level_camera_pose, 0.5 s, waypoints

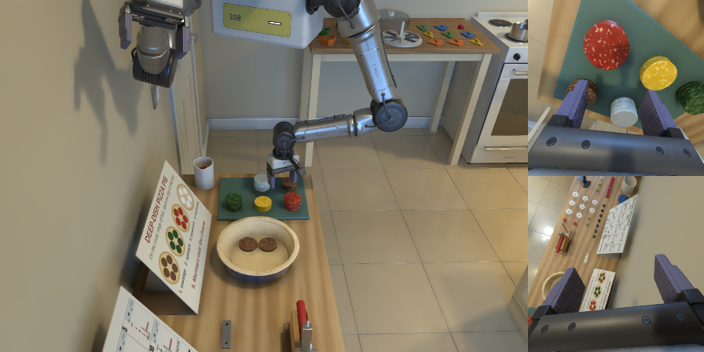R -199 317 828, 4 70 -71, -85 -35 -40, 94. L 71 944 1245, 0 100 0, -93 0 -37, 69. Base. Camera 1044, 1 60 80, 100 -1 0
R450579457504570429415465460094 L518736561500600500407500463069 B500500500

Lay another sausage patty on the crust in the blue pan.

L526740580500600500403500477069
